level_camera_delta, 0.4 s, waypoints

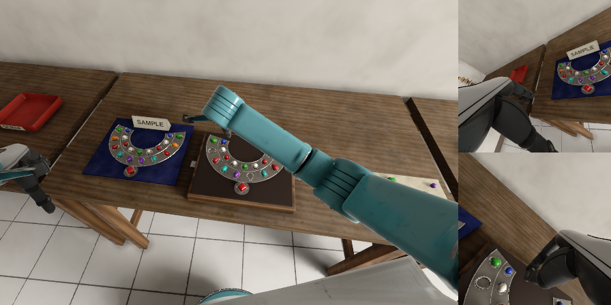R 0 495 451, 0 100 2, 25 -2 97, 0, tips 15 39 124, 17 51 125, 6 43 72. L -372 394 218, -1 100 1, 53 2 -85, 96, tips 15 12 123, 21 -106 124, 4 -106 125. Base. Head -12 53. Camera 594, 0 80 60, 100 0 0

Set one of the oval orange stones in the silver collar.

R657484449499485500501t500503499i500498499m500500500 L500500500500500500500 B500500500
